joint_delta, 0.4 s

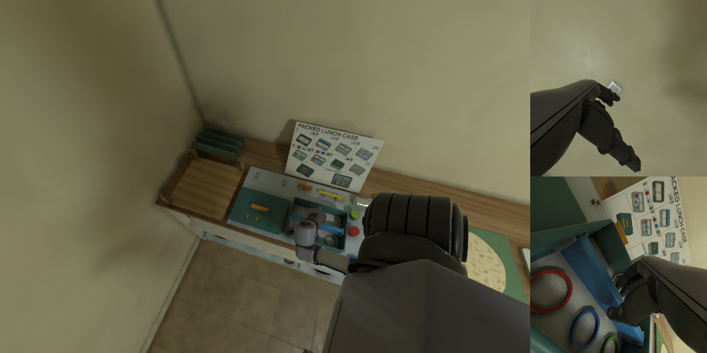R joints -35 3 98 -41 -81 81, 104 -410 69, -43 -14 -89, 27 -96 2, 28, tips 15 25 125, 22 69 126, 5 68 125, -11 40 65, -27 38 59. L joints -32 7 139 153 41 -159, 386 238 296, 52 30 -80, -83 -7 -56, 96, tips 15 12 123, 26 -105 124, 5 -106 125, -16 -106 122, -40 -102 103. Torso joints 795. Base. Camera 191 -60 953, 23 -45 -86, -89 -46 0

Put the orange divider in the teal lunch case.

R465507626511428443499t500499500i500500500m500499500r500500500l500500500
